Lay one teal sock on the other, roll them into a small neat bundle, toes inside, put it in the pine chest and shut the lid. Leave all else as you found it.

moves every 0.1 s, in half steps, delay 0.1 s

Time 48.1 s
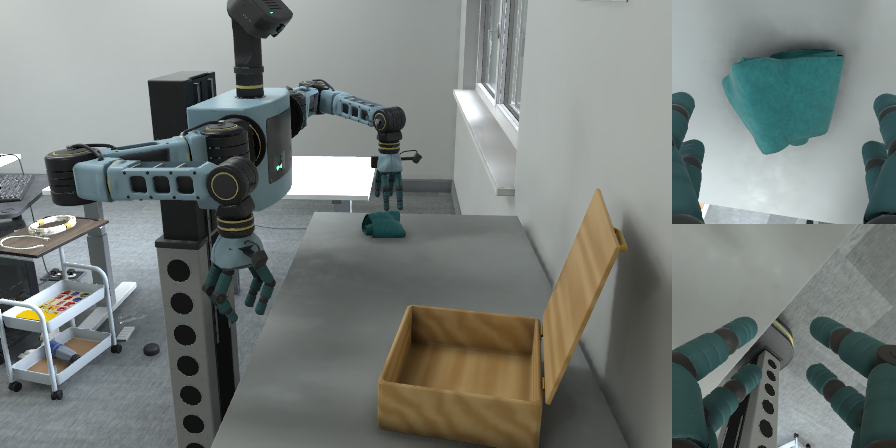C519 R456625502500600500417500444033t519475631i519525631m481524631r481476631e385574527 L533636692500600500513500401112t519566631i519434631m481433631r481566631e480573746

hold
L499500503
L499500507 B500498499
L498500512 B501496498
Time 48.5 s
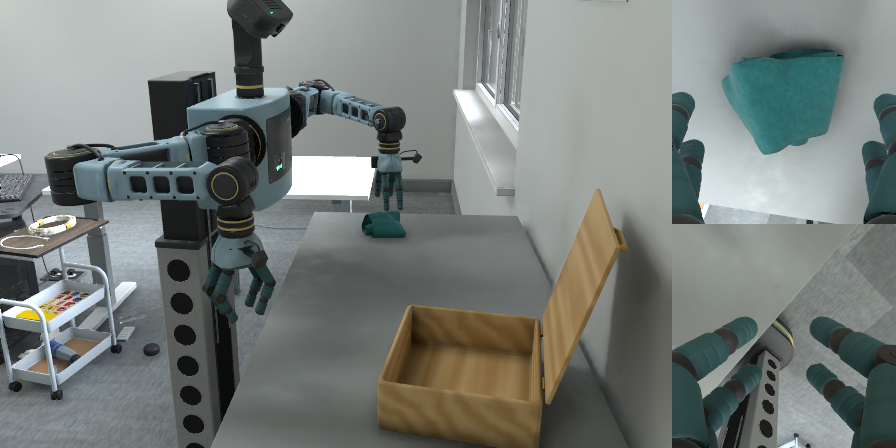C519 R457625502500600500417500444033t519475631i519525631m481524631r481476631e385574527 L533636692500600500513500401112t519566631i519434631m481433631r481566631e480573746

L497500514 B501494498
L497500519 B501493498
L495500524 B502492497
L493500531500498500500 B502491496
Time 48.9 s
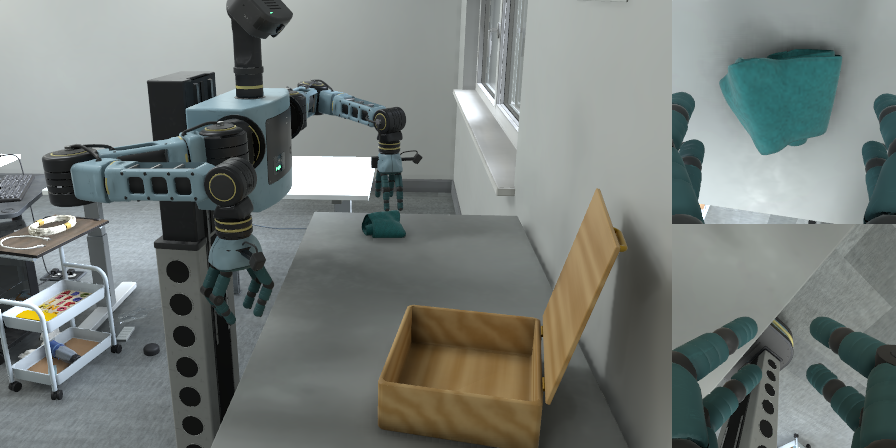C519 R456625499500600500417500444033t519475631i519525631m481524631r481476631e384574525 L533636691500600500512500401112t519566631i519434631m481433631r481566631e478573744

L495500535 B502490495
L494500539500496500500 B502488495
L492498542 B503487495
L492498544 B503486494
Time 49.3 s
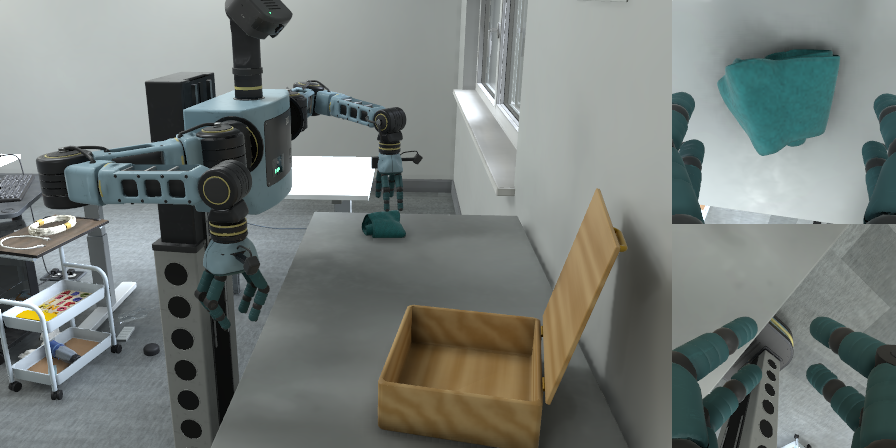C519 R454625496500600500416500445033t519475631i519525631m481524631r481476631e383574522 L533636691500600499512499401112t519566631i519434631m481433631r481566631e475573740

L492498549502496499500 B503485494
L492500553e457504500 B503484493
L491500556500496500500e457506500 B503484493
L491500556e456510499 B503484493
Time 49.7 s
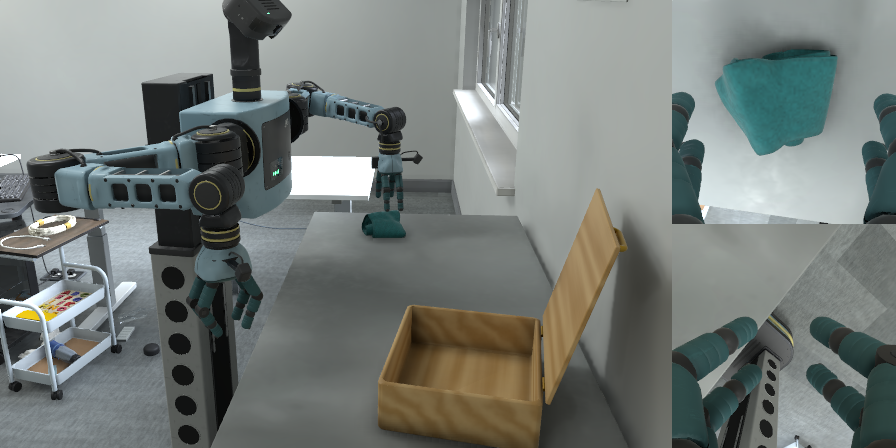C519 R452625488500600500415500447033t519475631i519525631m481524631r481476631e380574515 L533636690501600500512500401112t519566631i519434631m481433631r481566631e470573732

L491500558501496502500e460502502 B503483493
L491500558e459504500 B503482493
L491500558502496499500e462500498 B503482493
L491498558502496499500e462500498 B503483493
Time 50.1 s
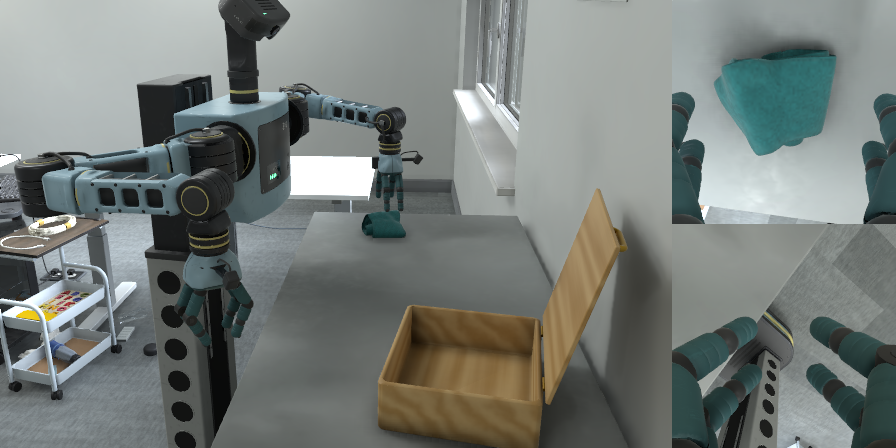C519 R449625482500600500414500448033t519475631i519525631m481524631r481476631e379574511 L533636690500600499512499401112t519566631i519434631m481433631r481566631e466574726

L489500558500496500500e466498497 B504483493
L489500558500496500500e468500496 B504484493
L493500557500496500500e471500497 B503484493
L492500555e472502496 B502485494
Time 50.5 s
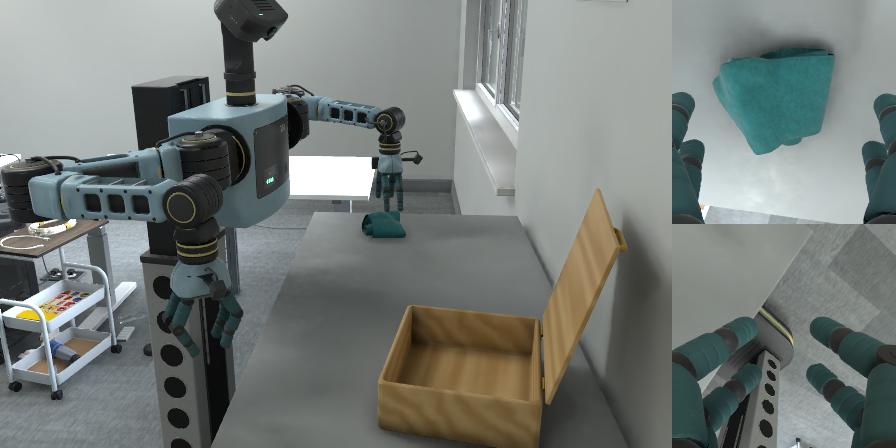C519 R446625474500600500413500450033t519475631i519525631m481524631r481476631e376574505 L533636690500600499512499401112t519566631i519434631m481433631r481566631e463574718

L492500553502496499500 B503485494
L492498549 B503486494
L493500546 B503487494
L495500541501498502500 B502488495
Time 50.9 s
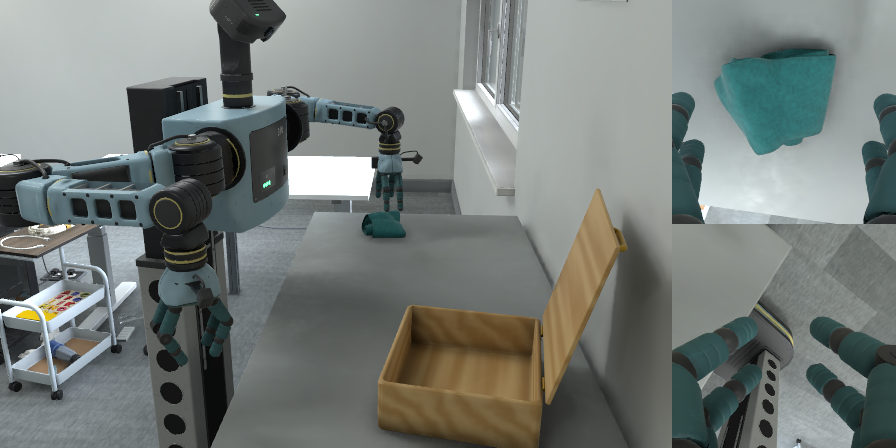C519 R443625468500600500412500452033t519475631i519525631m481524631r481476631e374574500 L533636690501600500512500401112t519566631i519434631m481433631r481566631e460574711

L494500539500498500500 B502489496
L495500535500496500500 B502490497
L495500530 B502492497
L497500525 B501494497
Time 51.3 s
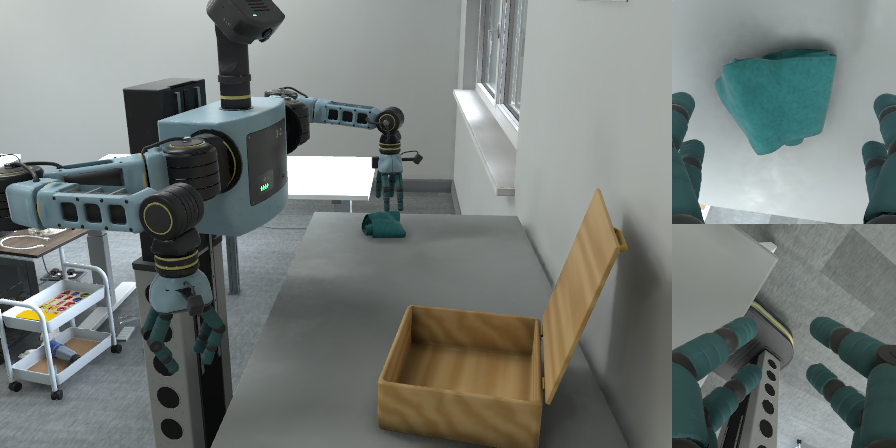C519 R441625463500600500412500453033t519475631i519525631m481524631r481476631e372574495 L533636690500600500512500401112t519566631i519434631m481433631r481566631e458574705

L498500520 B501495497
L498500516 B501496498
L498500510
hold
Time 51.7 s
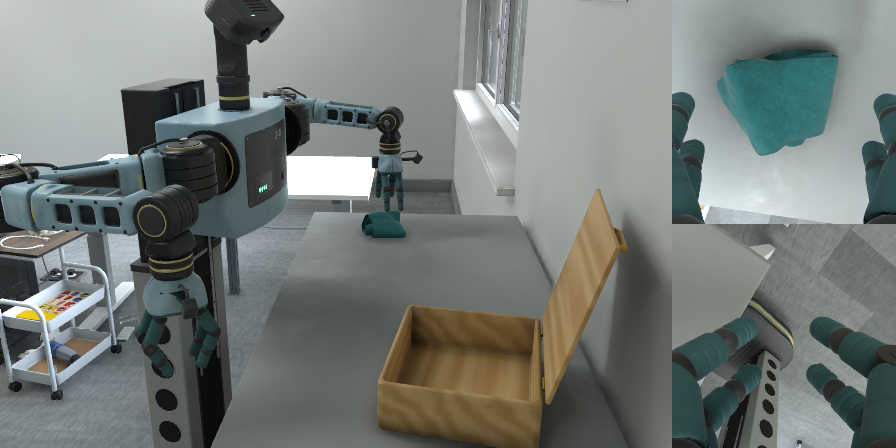C519 R440625461500600500412500453033t519475631i519525631m481524631r481476631e372574494 L533636691500600500512500401112t519566631i519434631m481433631r481566631e458574703

hold
hold
hold
hold
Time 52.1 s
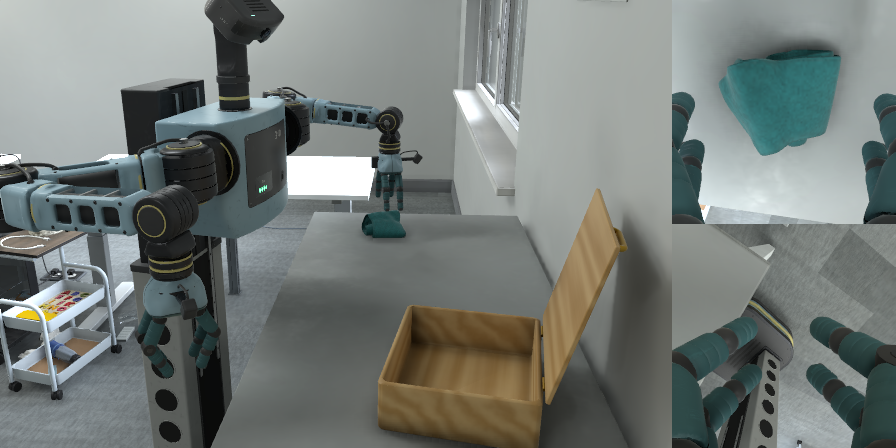C519 R440625461500600500412500453033t519475631i519525631m481524631r481476631e372574494 L533636691500600500512500401112t519566631i519434631m481433631r481566631e458573703

L488530498
L480560498
L478586498
Re502500499 L484594498500498500500e504504500
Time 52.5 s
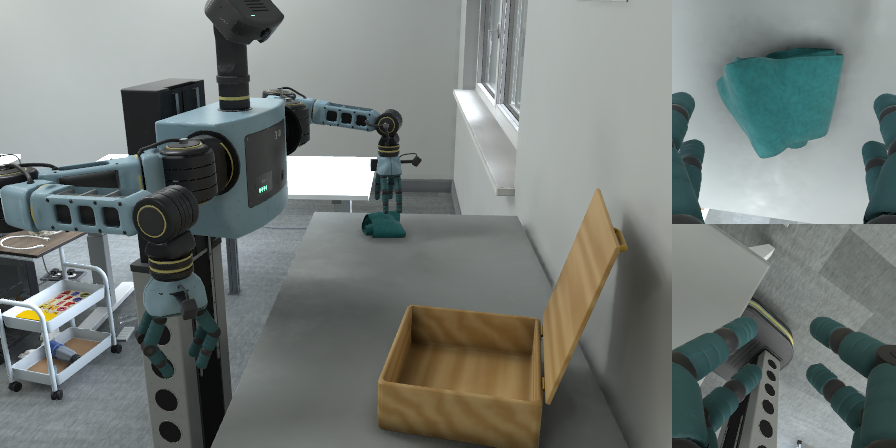C519 R440625461500600500412500453033t519475631i519525631m481524631r481476631e372574494 L532639691500600500512500401112t519566631i519434631m481433631r481566631e457573703

L491588499e512508502
L496574500
L497548499
hold
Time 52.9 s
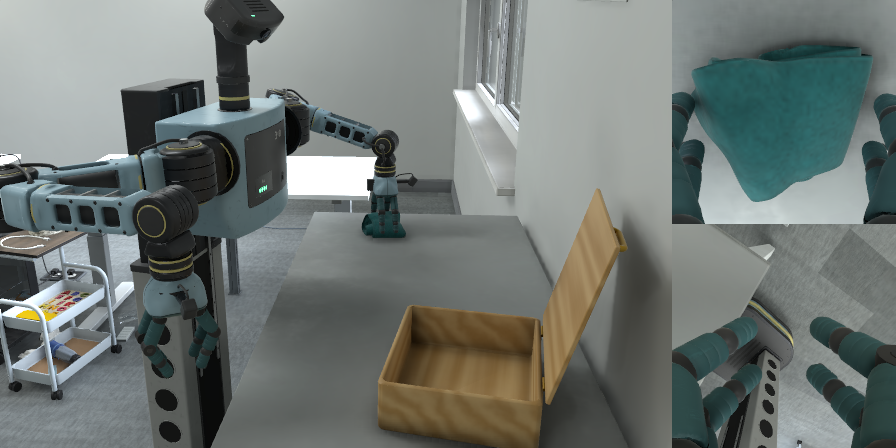C519 R440625461500600500412500453033t519475631i519525631m481524631r481476631e372574494 L530653691500600500513500401112t519566631i519434631m481433631r481566631e459574703

hold
L500502500
hold
hold
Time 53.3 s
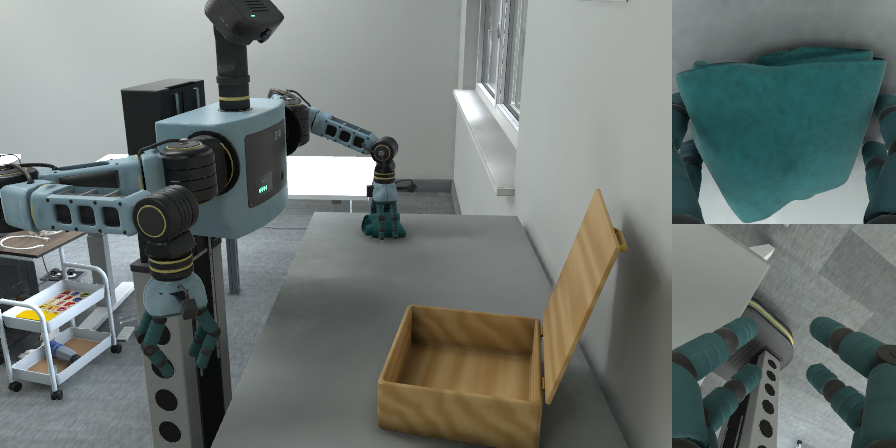C519 R440625461500600500412500453033t519475631i519525631m481524631r481476631e372574494 L530656691500600500513500401112t519566631i519434631m481433631r481566631e460574703

Lt500494500i500506500m500506500r500493500
Lt500488500i500513500m500512500r500487500
Lt500488500m500512500
Lt500489500i500512500m500511500r500488500
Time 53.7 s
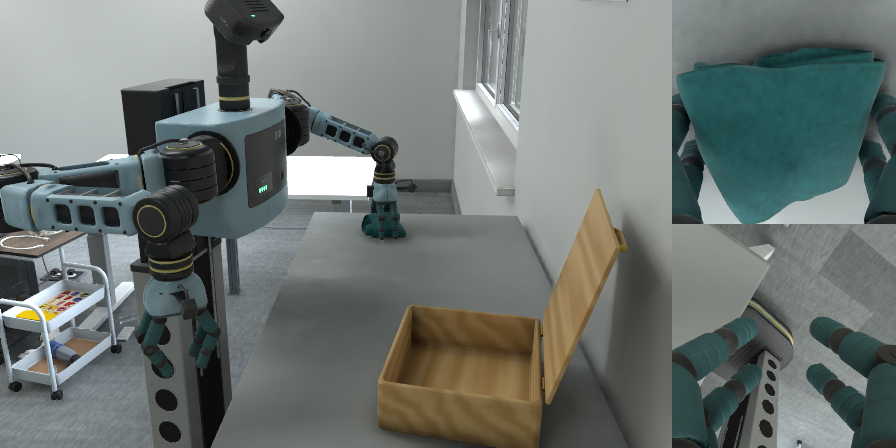C519 R440625461500600500412500453033t519475631i519525631m481524631r481476631e372574494 L530656691500600500513500401105t519560631i519439631m481438631r481561631e460574703

Lt500489500i500512500m500511500r500488500
Lt500489500i500512500m500511500r500488500
Lt500489500i500512500m500511500r500488500
Lt500489500i500512500m500511500r500488500
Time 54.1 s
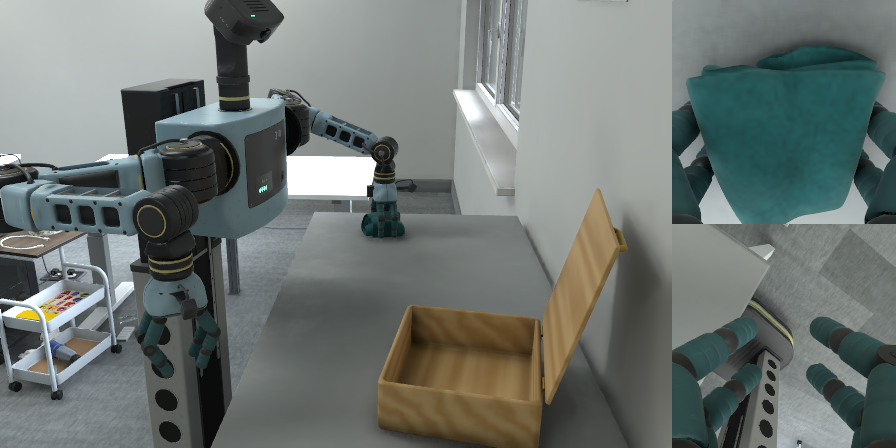C519 R440625461500600500412500453033t519475631i519525631m481524631r481476631e372574494 L530656691500600500513500401077t519546631i519453631m481451631r481547631e460574703

Lt500489500i500512500m500511500r500488500
Lt500489500i500512500m500511500r500488500
Lt500495500i500505500m500511500r500495500
Lt500495500i500505500m500505500r500495500
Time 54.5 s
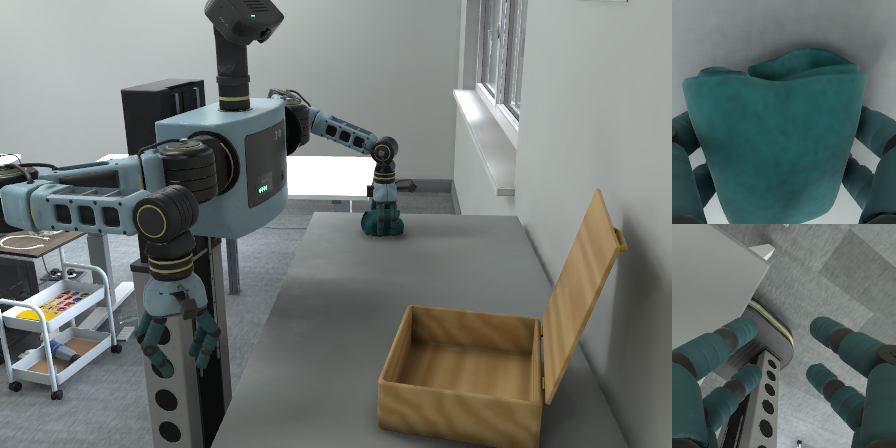C519 R440625461500600500412500453033t519475631i519525631m481524631r481476631e372574494 L530656691500600500513500401052t519534631i519466631m481463631r481534631e460574703

Li500504500m500505500r500496500
Lt500493498i500510498m500509498r500490498
Lt500482495i500527492m500526492r500473492
Lt500475491i500537485m500536485r500463485
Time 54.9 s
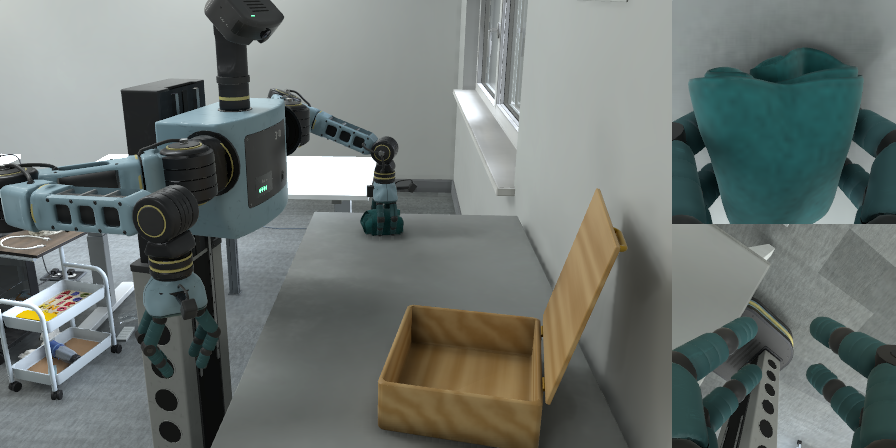C519 R440625461500600500412500453033t519475631i519525631m481524631r481476631e372574494 L530656691500600500513500401042t519529631i519471631m481470631r481529631e460574703

Lt500483495i500525491m500524491r500475491
Lt500492499i500510497m500509498r500490497
Lt500496501i500504500m500504500r500495500
Lt500498501i500502501m500501501r500498501
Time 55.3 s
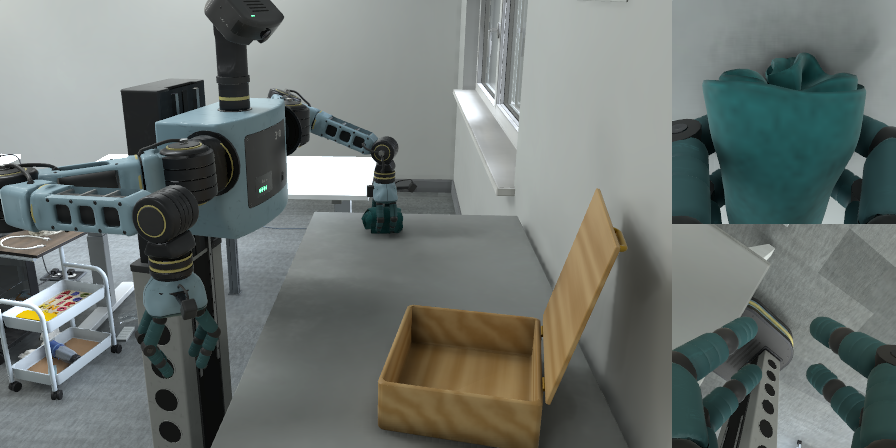C519 R440625461500600500412500453033t519475631i519525631m481524631r481476631e372574494 L530656691500600500513500401013t519516628i519487628m481486627r481513628e460574703

Li500501501m500500501r500499501
Lt500499500i500501500m500500501r500500501
Li500501500m500499501r500500501
Lt500500501i500500501m500499501r500501501
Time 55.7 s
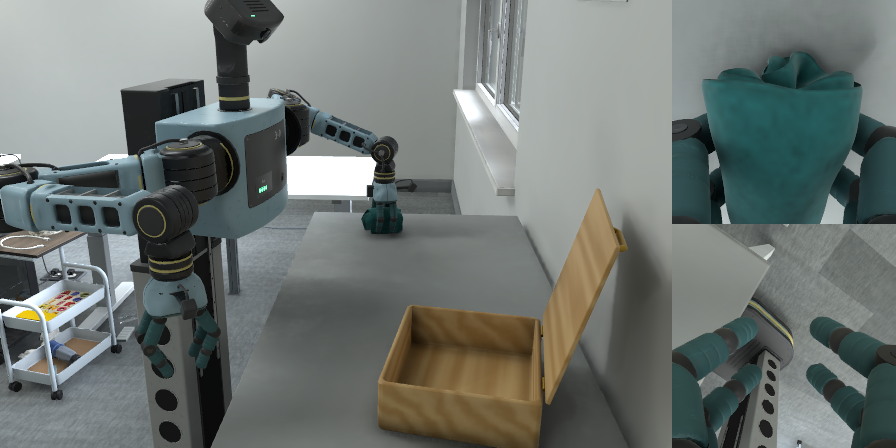C519 R440625461500600500412500453033t519475631i519525631m481524631r481476631e372574494 L530656691500600500513500401017t519517630i519484630m481484629r481515630e460574703

L499498498r500501500
L501482493m500499500
L502458484i500501500
L504426472
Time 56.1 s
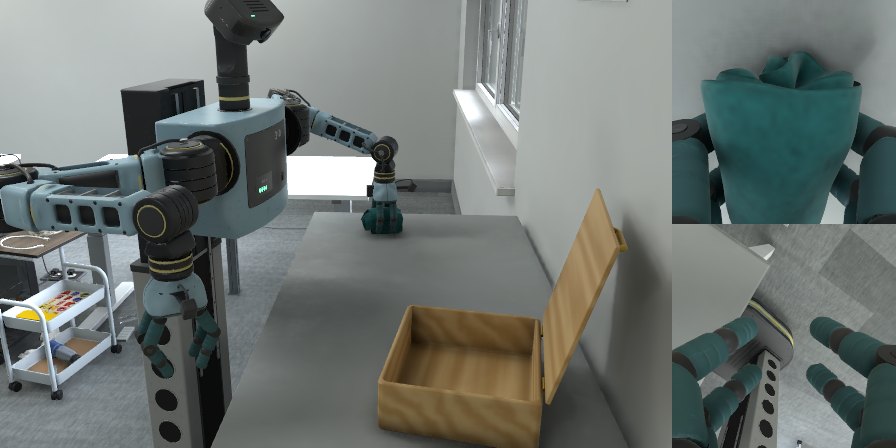C519 R440625461500600500412500453033t519475631i519525631m481524631r481476631e372574494 L530655690500600500513500401020t519518631i519482631m481482630r481517631e459574703

L504398457e484500498
L505386438500502500500
L506390420500506500500
L506412400499518498500
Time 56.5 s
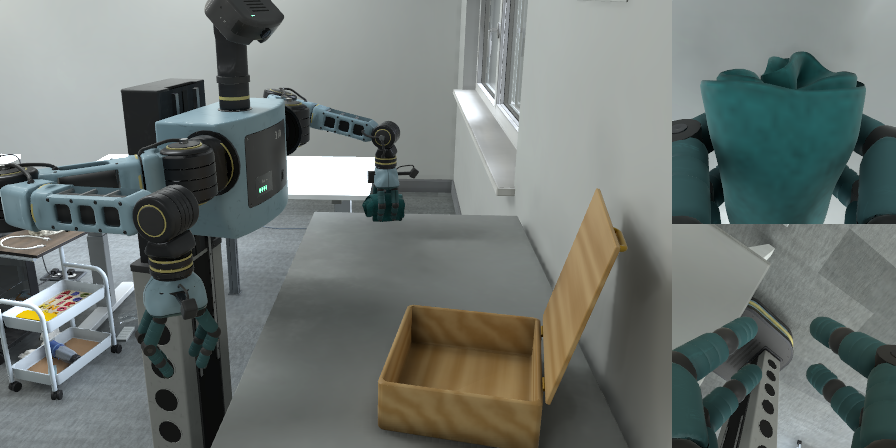C519 R440625461500600500412500453033t519475631i519525631m481524631r481476631e372574494 L531643685501600500513500401020t519518631i519482631m481481630r481517630e457573703

L508436384498532494500t500499500i500501500
L512460372497540493500e558508504
L518478361494546492500r500500501
L528488359494546492500
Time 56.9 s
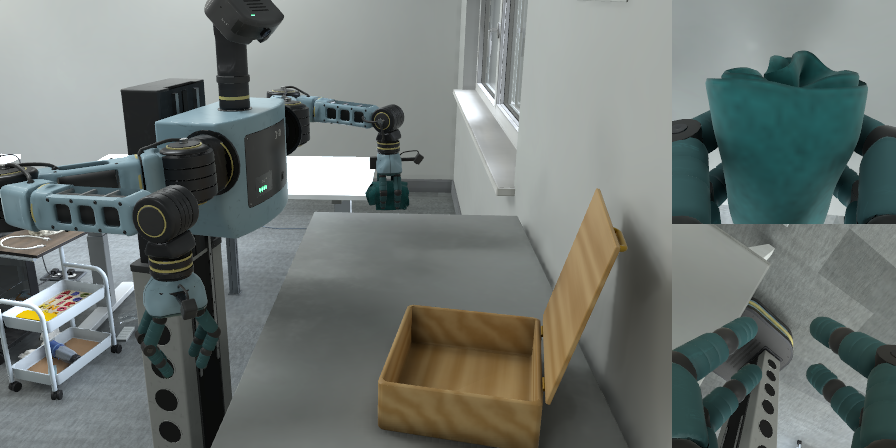C519 R440625461500600500412500453033t519475631i519525631m481524631r481476631e372574494 L532631669503600500500500400021t519518631i519481631m481481630r481517630e462573704

L536494357494546490500
L538496357494544490500r500499500
L533498354494544490500
L523498352494542490500
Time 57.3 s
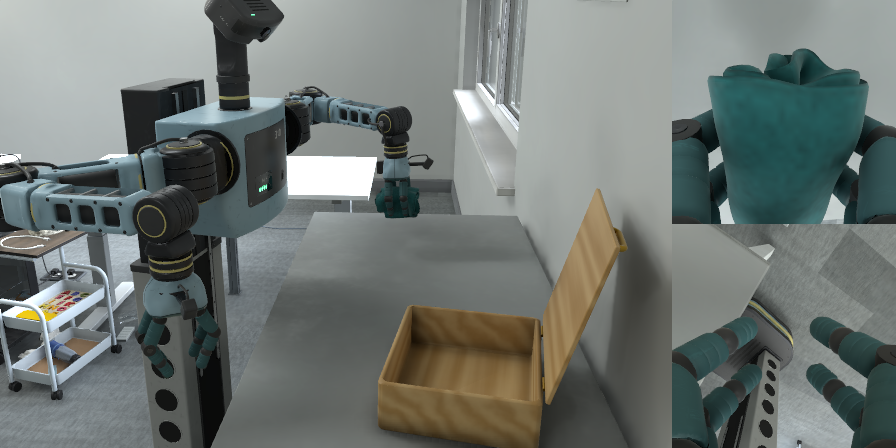C519 R440625461500600500412500453033t519475631i519525631m481524631r481476631e372574494 L537629648508600497476498403021t519518631i519481631m481481630r481518632e479573703

L514498349494542490500
L501496350494542490500
L492496350494544490500
L484496351494546490500
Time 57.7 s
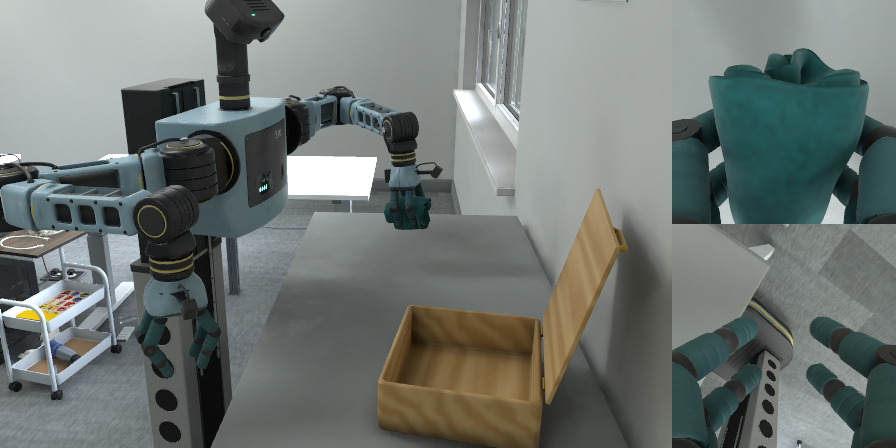C519 R440625461500600500412500453033t519475631i519525631m481524631r481476631e372574494 L541629625511599492456498410021t519518631i519481631m481481630r481518631e500572697

Re498500501 L479498351494548490500e613494412
L487498352494548490500e607492402
L495496353494546490500e600492392
L504496351494546490500e591494380
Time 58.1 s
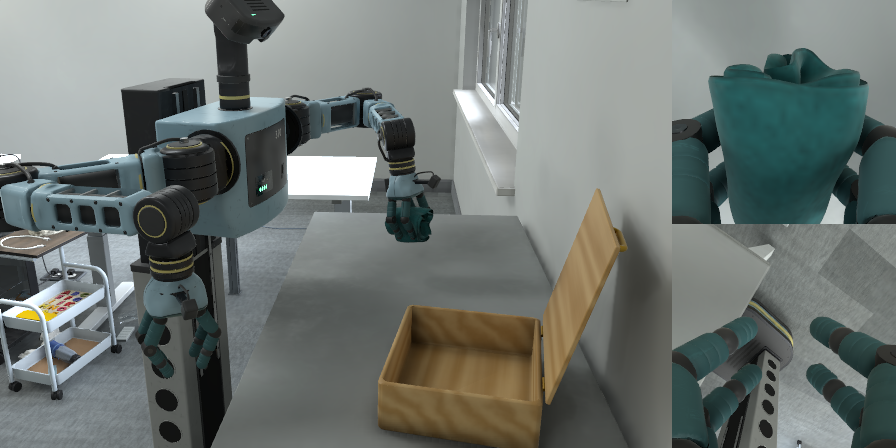C519 R440625460500600500412500453033t519475631i519525631m481524631r481476631e372574494 L539629602514598487435499424021t519518631i519481631m481481630r481518631e518572685

L508496352493546488500e579496377
L508496352493546488500e567500375
L508496352493546488500e555500376
L508496352494546490500e545500373
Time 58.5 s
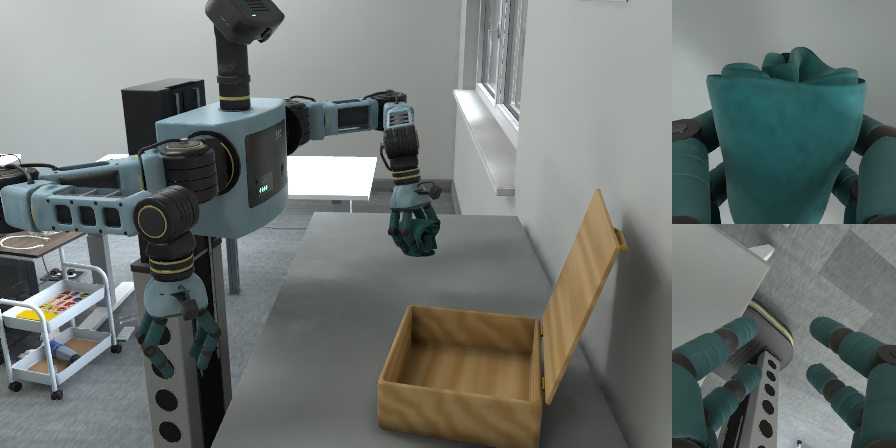C519 R440625460500600500412500453033t519475631i519525631m481524631r481476631e372574494 L540628580516597482419502441021t519518631i519481631m481481630r481518631e531571666

L510498351494546490500
L510496351493546488500
L511496353493544488500
L509496354493546488500
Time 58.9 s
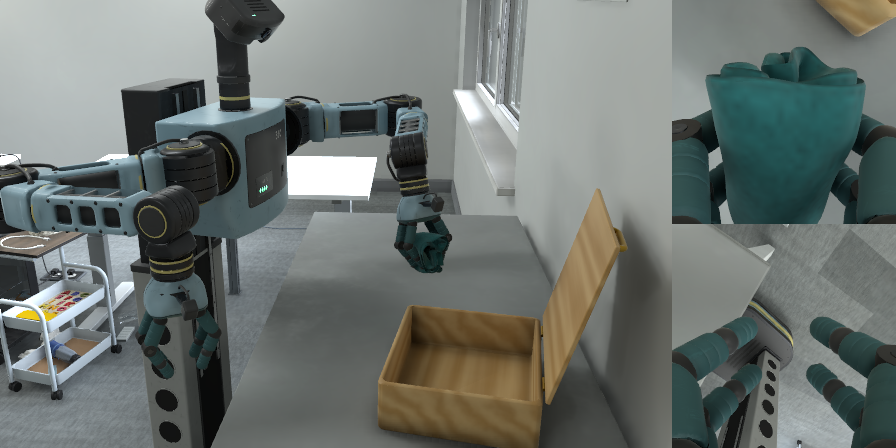C519 R440625460500600500412500453033t519475631i519525631m481524631r481476631e372574494 L542628557515596476407505462021t519518631i519481631m481481630r481518631e538571646

L511496353493546488500
L511496353493546488500
L511496353493546488500
L511496353493544488500
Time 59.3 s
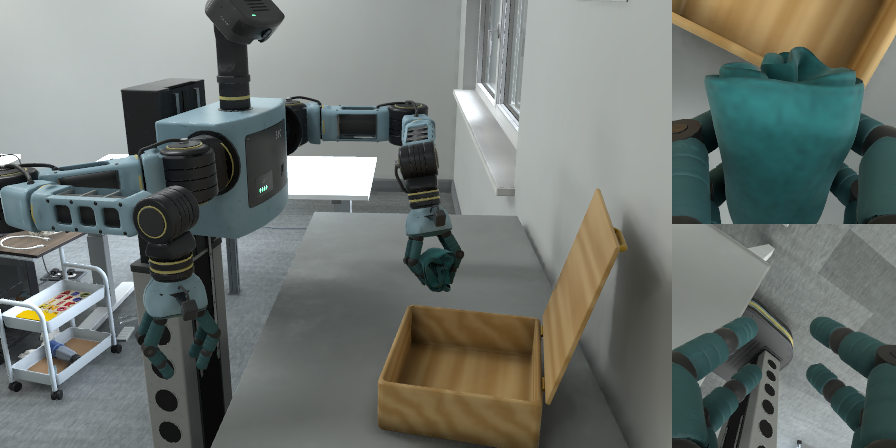C519 R440625460500600500412500453033t519475631i519525631m481524631r481476631e372574494 L544628531514594470401510488021t519518631i519481631m481481630r481518631e537573622

L510496355493544488500
L510496366493542488500
L508496382492536490500
L506496420494526492500
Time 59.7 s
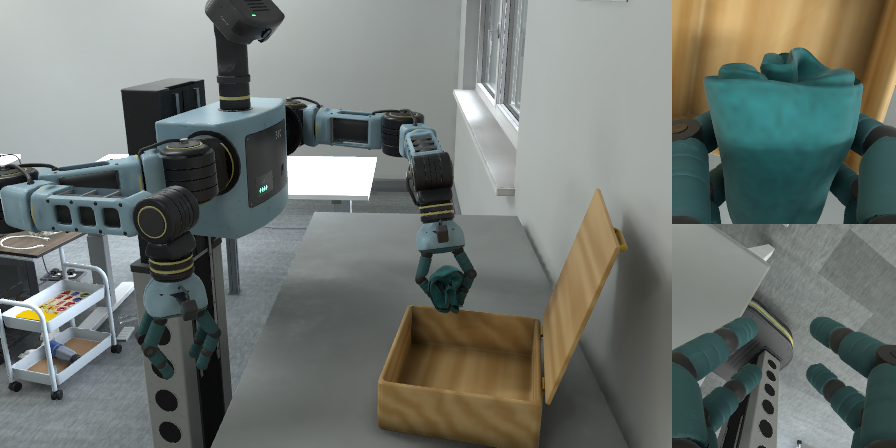C519 R440625460500600500412500453033t519475631i519525631m481524631r481476631e372574494 L546627512511593466401515508021t519518631i519481631m481481630r481518631e532574607

hold
hold
L500498496
L500498500497500499500
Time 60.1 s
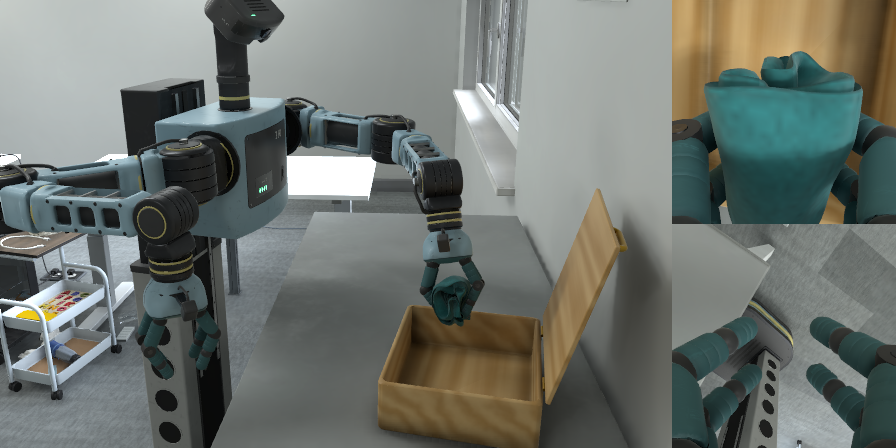C519 R440626460500600500412500453033t519475631i519525631m481524631r481476631e371574494 L547627501510592463403518519021t519518631i519481631m481481630r481518631e527575597

hold
hold
hold
L499528503
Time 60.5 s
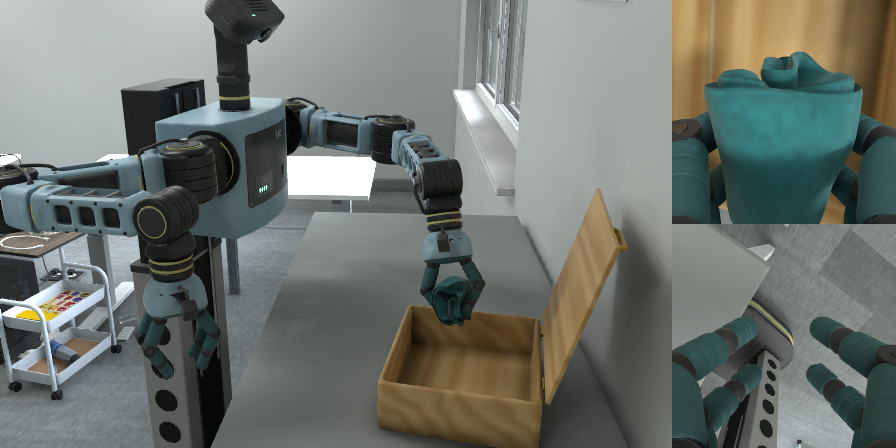C519 R440626460500600500412500453033t519475631i519525631m481524631r481476631e372574494 L547627501510592462403518519021t519518631i519481631m481481630r481518631e527575597

L499560503
L497586503
L497596503
L497594503
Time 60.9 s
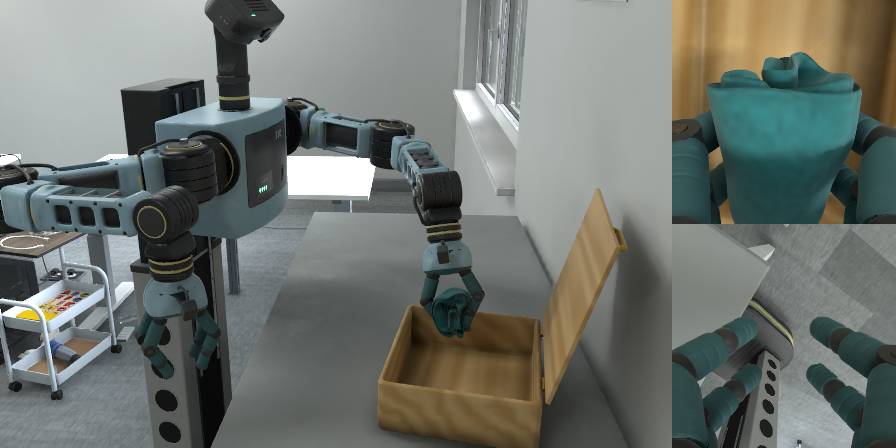C519 R440625460500600500412500453033t519475631i519525631m481524631r481476631e372574494 L547634501510592462403518518021t519518631i519481631m481481630r481518631e527578597

L497588503
L497574503
L499558503
L499536503
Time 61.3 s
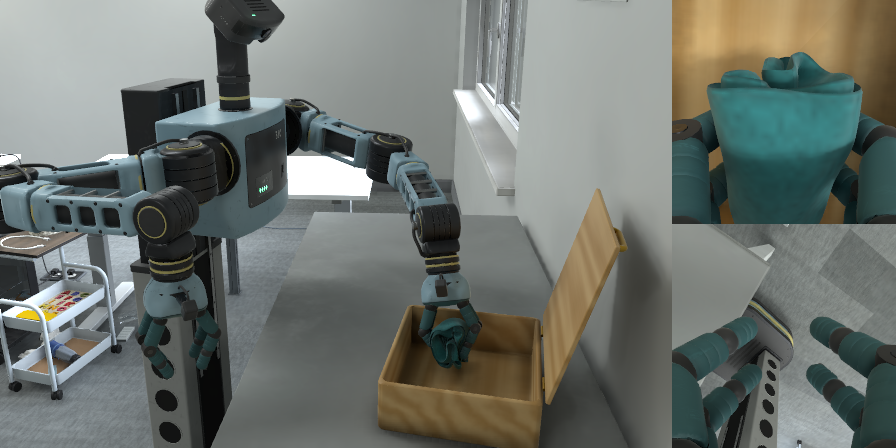C519 R440625460500600500412500453033t519475631i519525631m481524631r481476631e371574494 L547648501510592462403518519021t519518631i519481631m481481630r481518631e525585596

hold
hold
Lm500500501
hold
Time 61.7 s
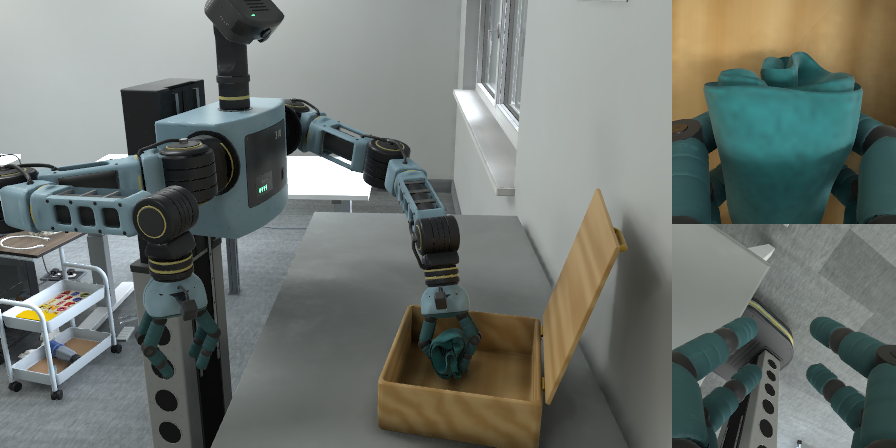C519 R440625460500600500412500453033t519475631i519525631m481524631r481476631e372574494 L547652501510592462403518518021t519518631i519481631m481481630r481517631e524587595

hold
Lm500501500
hold
hold
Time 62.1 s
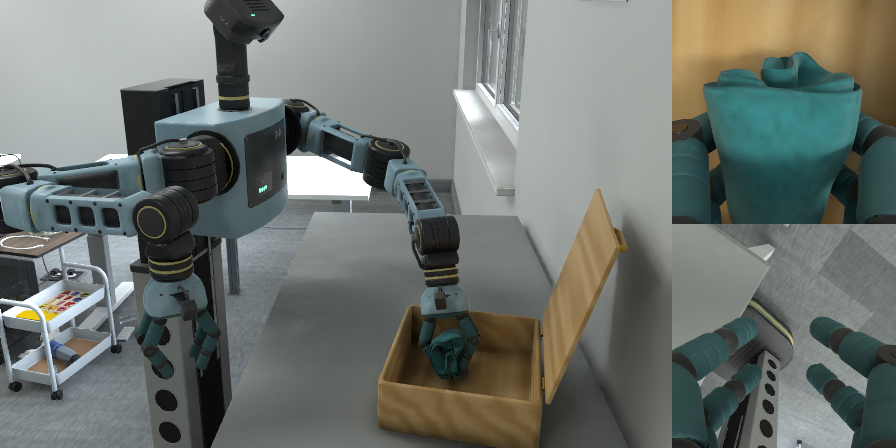C519 R440625460500600500412500453033t519475631i519525631m481524631r481476631e372574494 L546652501510592462403518518021t519518631i519481631m481480631r481517631e524587595

hold
hold
R531486496500506496500t500494500i500506500m500506500r500494500 L500498504
R564474493502510488500t500487500i500514500m500514500r500486500 L499490507t500506501i500494501m500494501r500508501
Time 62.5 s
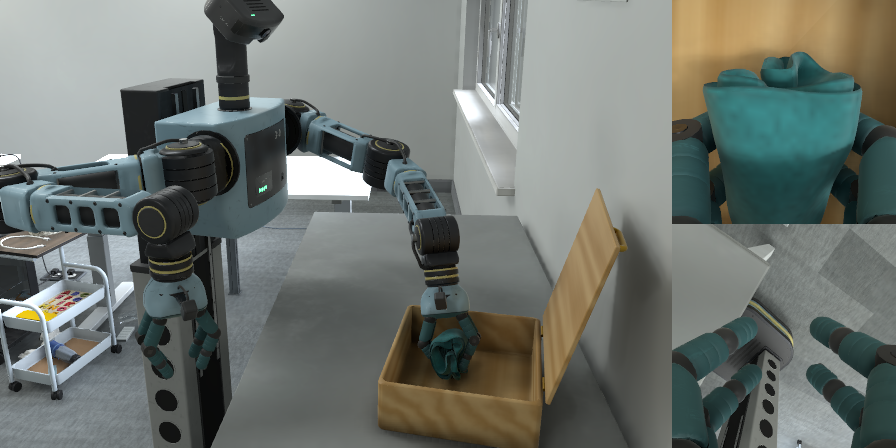C519 R440625460500600500412500453033t519475631i519525631m481524631r481476631e372574494 L546652501510592462403518518021t519518631i519481631m481481631r481517631e524587595

R598460496501516482500i500513500e541508427 L499472509t500520501i500481501m500481501r500521502
R616452504502520478500e554512417 L499452509t500528500i500472500m500473500r500529500
R627446508503522475500 L503424512t500524499i500476499m500476499r500525499
R630444507503524475500 L502404516
